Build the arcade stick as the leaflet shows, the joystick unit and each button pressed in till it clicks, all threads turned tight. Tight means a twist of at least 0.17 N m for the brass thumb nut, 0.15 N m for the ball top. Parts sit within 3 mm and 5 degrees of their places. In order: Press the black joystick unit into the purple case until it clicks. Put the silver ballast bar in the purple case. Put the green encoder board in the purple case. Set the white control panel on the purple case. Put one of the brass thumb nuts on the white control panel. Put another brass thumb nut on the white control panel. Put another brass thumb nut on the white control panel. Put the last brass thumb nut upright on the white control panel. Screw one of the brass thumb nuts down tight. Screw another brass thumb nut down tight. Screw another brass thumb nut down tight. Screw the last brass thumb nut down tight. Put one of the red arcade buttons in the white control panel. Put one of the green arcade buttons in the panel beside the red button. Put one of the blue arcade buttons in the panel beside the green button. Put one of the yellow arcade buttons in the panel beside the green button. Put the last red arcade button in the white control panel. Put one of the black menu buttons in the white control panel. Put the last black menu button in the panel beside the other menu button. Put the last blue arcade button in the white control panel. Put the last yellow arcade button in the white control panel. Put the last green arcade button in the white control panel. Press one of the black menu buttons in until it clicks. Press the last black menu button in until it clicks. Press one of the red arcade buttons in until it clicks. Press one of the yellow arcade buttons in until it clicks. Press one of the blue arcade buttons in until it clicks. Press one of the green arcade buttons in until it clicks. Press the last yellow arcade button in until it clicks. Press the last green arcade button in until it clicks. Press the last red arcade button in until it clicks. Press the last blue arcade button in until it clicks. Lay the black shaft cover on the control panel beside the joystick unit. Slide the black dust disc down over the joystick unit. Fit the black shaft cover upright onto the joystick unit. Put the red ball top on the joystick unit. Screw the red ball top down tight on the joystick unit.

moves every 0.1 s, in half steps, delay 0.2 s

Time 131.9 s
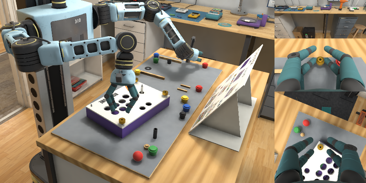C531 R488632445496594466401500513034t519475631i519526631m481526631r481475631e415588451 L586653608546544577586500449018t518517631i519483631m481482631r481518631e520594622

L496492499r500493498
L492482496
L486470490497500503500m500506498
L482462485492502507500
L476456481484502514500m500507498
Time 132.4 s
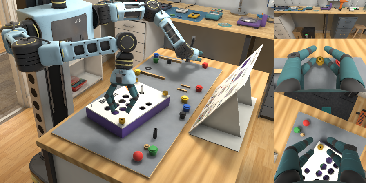C531 R488632445496594466401500513034t519475631i519526631m481526631r481475631e415588451 L585651608546544577586500449018t518517631i519483631m481482632r481517631e520594623

L470454475475502526500
L463452469467502533500
L459454462461502540500m500507498
R499492504501498497500 L453456457456502543500e491476516
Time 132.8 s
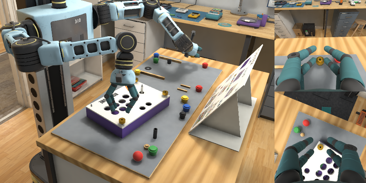C531 R488632445496594466401500513034t519475631i519526631m481526631r481475631e415588451 L581644604542557571585503447018t518517631i519483631m481482631r481517631e518590628

R500478513501496496500 L447458453453502547500m500508498
R503462526502492493500 L442462446450502550500r500493498
R506452540503488490500 L437466444449502552500
R512450557504484488500 L436472440448504555500
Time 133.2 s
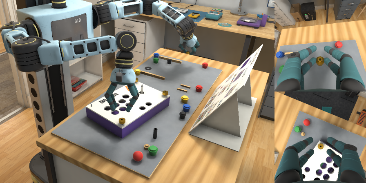C531 R489629446498594467401502511034t519475631i519526631m481526631r481475631e415586451 L572637595524583551582511444018t518517631i519483631m481482631r481517631e516587631

R516450573504482488500 L433476439446504556500m500508497
R520454586505482485500 L433480437444502556500
R523460600505480483500 L433484437442502557500
R527468611506478481500 L432488435442502557500r500492498
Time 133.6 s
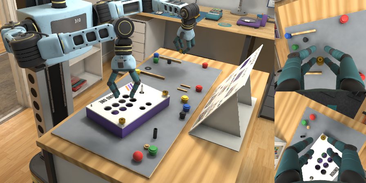C531 R492620457508595469400509501034t519475631i519526631m481526631r481475631e416583452 L560633584494598521575518437018t518517631i519483631m481483631r481518631e515587632

R527474618506476481500 L430490436442502557500
R529480623506474481500 L431494438444502556500
R531486627506474481500 L433496437444504556500
R533492626508474480500 L435500438445502554500r500491497
